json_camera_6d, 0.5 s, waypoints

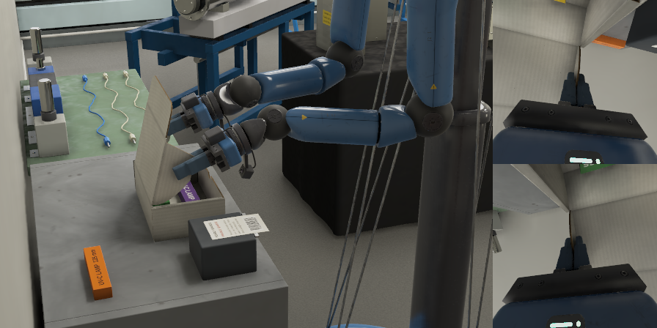R -204 -76 1769, -90 42 -6, 24 38 -89, 7. L -138 13 1566, -88 45 -14, 34 39 -86, 6. Base. Camera 1701, -2 -91 -41
{"right": {"position": [-0.204, -0.076, 1.769], "rotation": [0.356, 0.822, 0.444, 0.236, 0.381, -0.894], "gripper": 0.007}, "left": {"position": [-0.138, 0.013, 1.566], "rotation": [0.328, 0.803, 0.498, 0.336, 0.393, -0.856], "gripper": 0.006}, "base": [0.000, 0.000, 0.000]}

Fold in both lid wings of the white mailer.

{"right": {"position": [-0.189, -0.062, 1.780], "rotation": [0.137, 0.901, 0.412, 0.244, 0.372, -0.896], "gripper": 0.007}, "left": {"position": [-0.123, 0.026, 1.577], "rotation": [0.118, 0.879, 0.462, 0.328, 0.405, -0.853], "gripper": 0.004}, "base": [0.000, 0.000, 0.000]}
